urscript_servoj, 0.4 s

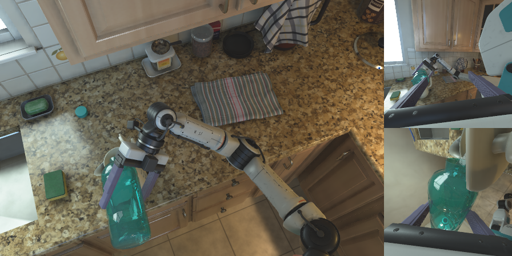R joints 74 35 -31 76 -74 93 82, 552 -128 281, 10 84 -53, -61 -37 -70, 98. L joints 63 35 9 142 -74 80 38, 269 74 431, 29 -95 -10, -93 -30 19, 128. Torso joints 371. Camera 309 -12 1149, 16 -41 -90, -92 -39 1
servoj([1.2870, 0.6172, -0.5429, 1.3271, -1.2851, 1.6284, 1.4355]) # right
rq_move(60) # right
servoj([1.1017, 0.6145, 0.1591, 2.4736, -1.2902, 1.4014, 0.6567]) # left
rq_move(0) # left
set_torso([0.371])

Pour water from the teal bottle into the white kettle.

servoj([1.2887, 0.6164, -0.5388, 1.3151, -1.2743, 1.6319, 1.4377]) # right
rq_move(72) # right
servoj([1.1020, 0.6150, 0.1605, 2.4748, -1.2891, 1.4014, 0.6580]) # left
